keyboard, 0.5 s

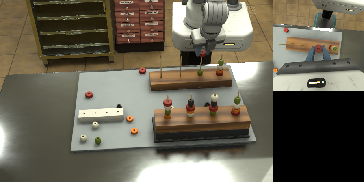R 209 875 1220, -8 93 36, 98 0 21, 25. Camera 1930, -3 65 76, 100 4 0

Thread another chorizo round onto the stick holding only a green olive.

> a1 f28 x7
